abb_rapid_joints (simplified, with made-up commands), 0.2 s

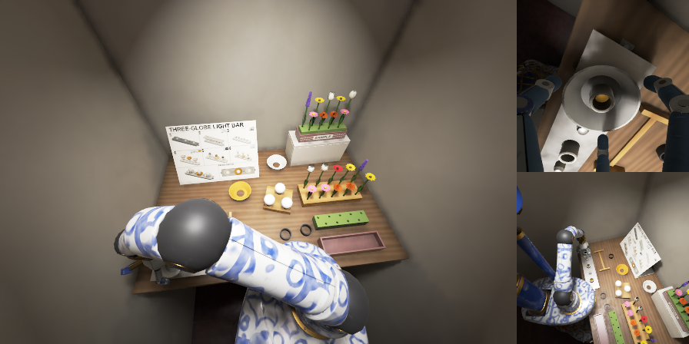R joints -85 45 1 93 -3 41 75, 98 509 62, 2 1 -100, 97 24 2, 120, tips 0 -68 147, 58 34 147, -59 34 147. Torso joints 578. Base. Camera 14 165 777, 61 11 -79, 17 -98 0
MoveAbsJ [-85.3,45.3,1.4,93.1,-3.2,40.8,74.5], v10, fine, tool0;
g_MoveTo 119.6;
Set_thumb [0.0,-68.3,146.7];
Set_index [58.4,33.8,146.9];
Set_middle [-58.5,33.9,146.7];
Set_torso [578.2];
Set_base [0.0,0.0,0.0];

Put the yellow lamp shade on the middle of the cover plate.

MoveAbsJ [-83.9,42.6,1.6,94.1,-3.1,42.5,73.2], v150, fine, tool0;
g_MoveTo 123.8;
Set_thumb [0.0,-70.3,146.7];
Set_index [60.4,34.8,146.9];
Set_middle [-60.5,34.9,146.7];
Set_base [0.1,0.0,0.0];
